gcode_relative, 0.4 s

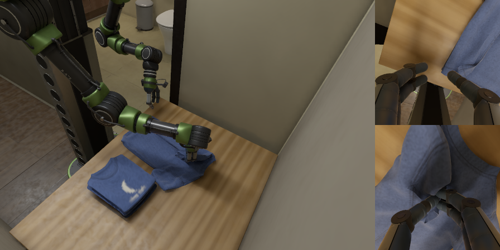R 576 -16 28, 0 0 -100, 71 -70 0, 0, tips 0 -6 146, 12 5 148, -12 4 147. L 277 129 83, 15 0 -99, 31 -95 5, 32, tips 0 25 145, 12 -24 147, -12 -24 146. Base. Camera 823 -590 903, -29 62 -73, 85 51 9

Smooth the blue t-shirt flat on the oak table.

T1 G91 G1 X1.6 Y9.5 Z25.4 A3.7 B0.3 C-5.1 S0.0
T2 G91 G1 X0.0 Y0.0 Z0.0 A0.0 B0.0 C0.0 S32.0
